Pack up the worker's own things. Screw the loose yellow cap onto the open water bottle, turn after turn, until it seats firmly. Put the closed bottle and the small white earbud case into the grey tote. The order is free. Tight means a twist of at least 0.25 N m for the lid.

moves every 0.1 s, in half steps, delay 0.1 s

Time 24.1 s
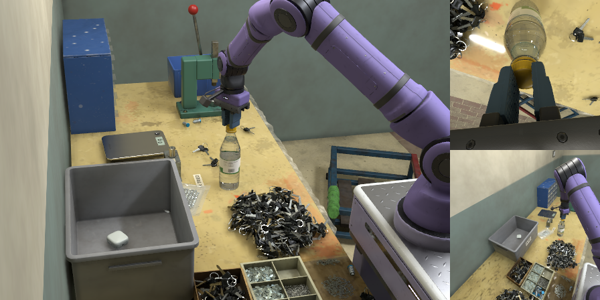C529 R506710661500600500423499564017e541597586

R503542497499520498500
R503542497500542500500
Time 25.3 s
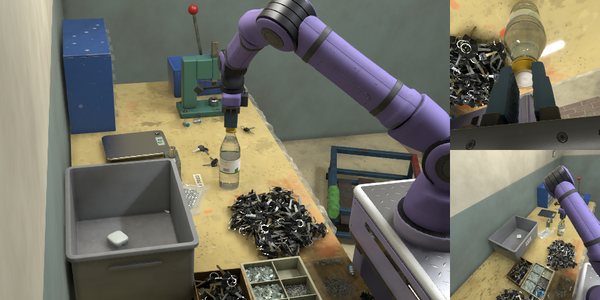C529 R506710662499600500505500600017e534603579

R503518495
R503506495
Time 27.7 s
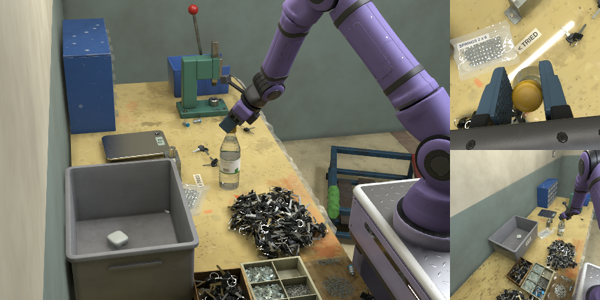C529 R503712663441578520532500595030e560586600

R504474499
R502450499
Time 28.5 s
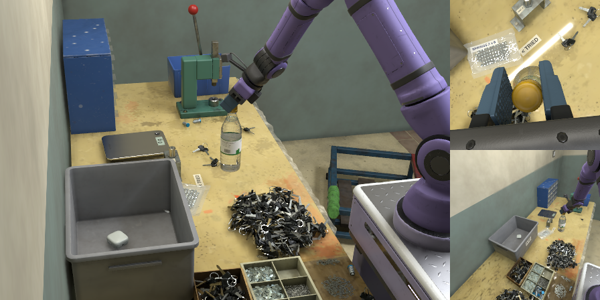C529 R503694663441578520532500595030e568576594

hold
R503490497
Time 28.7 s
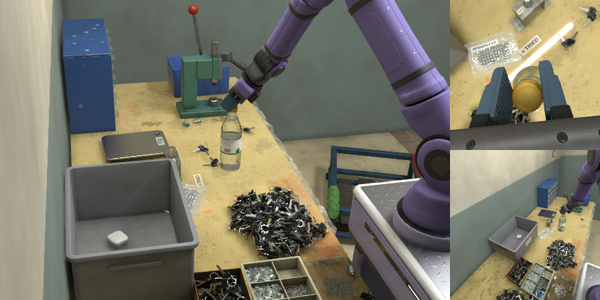C529 R503694663441578520532500595030e568576594

R500476494500498500500
R498456491500496500500
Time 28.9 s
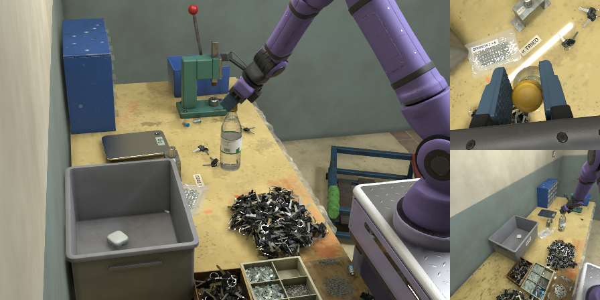C529 R503693662441578520532500595030e568576594

R491434487500496500500
R486418480500494500500
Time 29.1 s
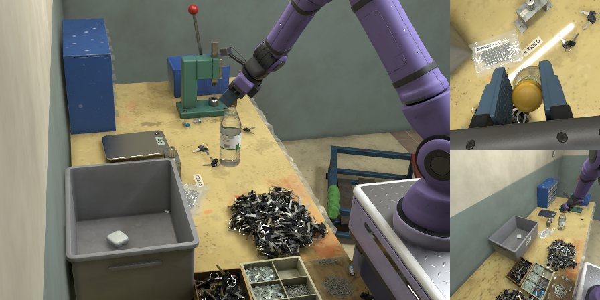C529 R502688662441578519531500595030e569574592

R480408470500492500500
R472404461500490500500
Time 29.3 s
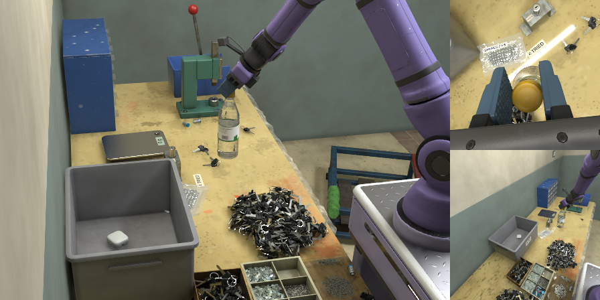C529 R499677658440579517527500596030e573569585

R461412449500490500500
R452426441500492500500
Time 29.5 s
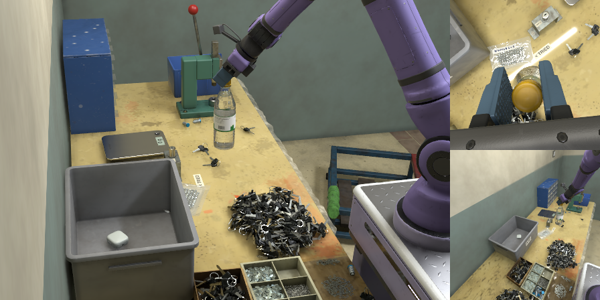C529 R496669655440579515524500597030e574567581

R444442432501492502500
R441456424501490502500
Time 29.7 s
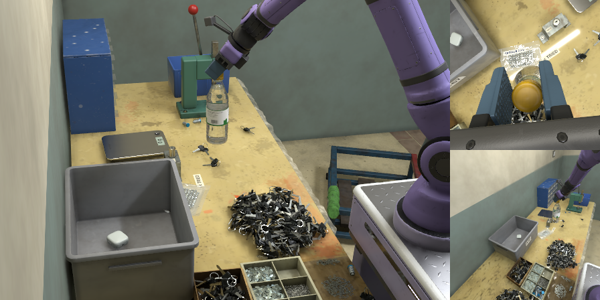C529 R490662648440579513522500598030e574564576

R437472420500490500500
R435484421500492500500
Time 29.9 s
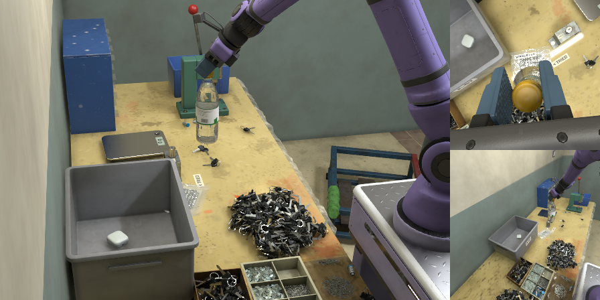C529 R481658637439579511517500599030e573563569

R433490418500492500500
R434492420500492500500
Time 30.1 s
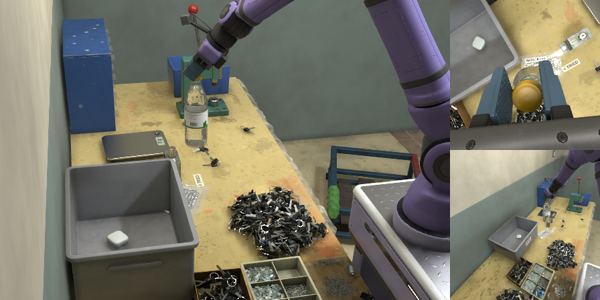C529 R475658631439579509515500599030e572563567

R435494418500492500500
R434496417500490500500
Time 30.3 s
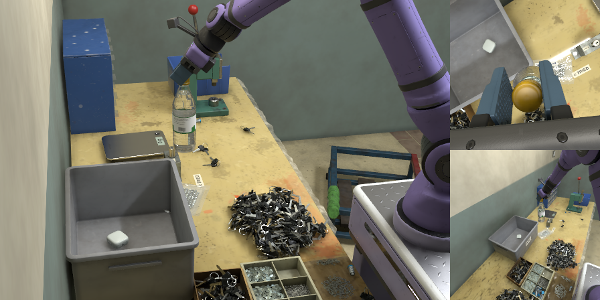C529 R467658622439579507512500599030e569564564

R434502417500490503500
R438516424501492502500
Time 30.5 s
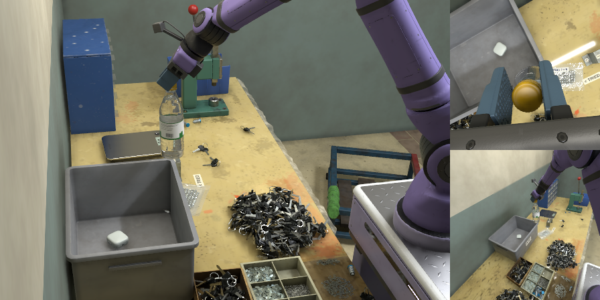C529 R459658613438579505508500600030e566566560

R448540436500494500500
R461568449500496500500
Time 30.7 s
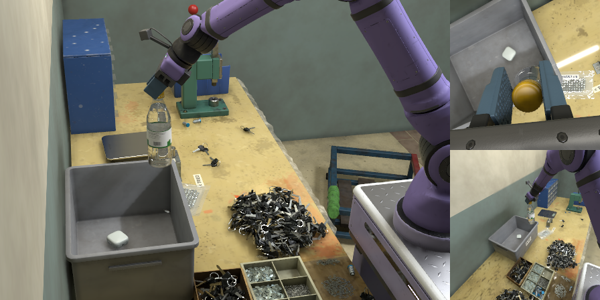C529 R452661605438578503505500600030e562568557

R482586473
R494598487
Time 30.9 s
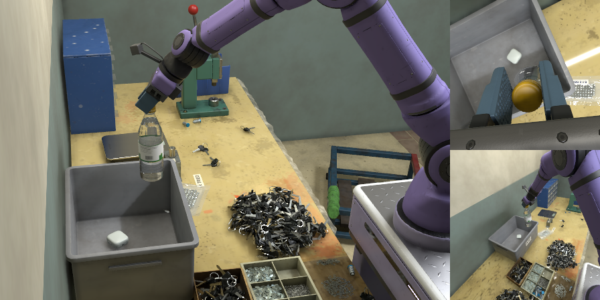C529 R448670600438578503504500600030e557572557

R502598499
R504598499
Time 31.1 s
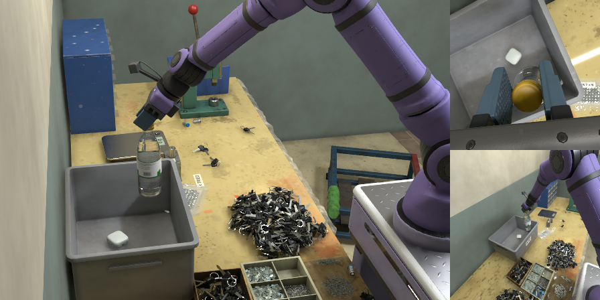C529 R448681599438578503504500600030e553576561

R506590500
R504578499
